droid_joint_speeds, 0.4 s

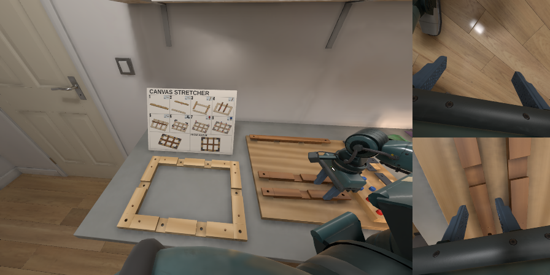R joints 93 116 -107 123 -99 79 -59, 226 -494 897, 0 0 -100, 92 -39 0, 46. L joints -15 31 -55 41 -146 8 -153, 21 369 402, 1 -1 -100, -1 100 -1, 110. Torso joints 403. Base. Head -20 39. Camera 110 -29 1342, 73 -27 -63, -34 -94 0

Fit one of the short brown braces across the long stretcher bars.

[-0.10, -0.09, -0.23, -0.08, -0.12, -0.30, 0.05, 0.59, 0.00, 0.00, 0.00, 0.00, 0.00, 0.00, 0.00, 0.00, 0.000, 0.000, 0.000, 0.000, 0.00, 0.00]
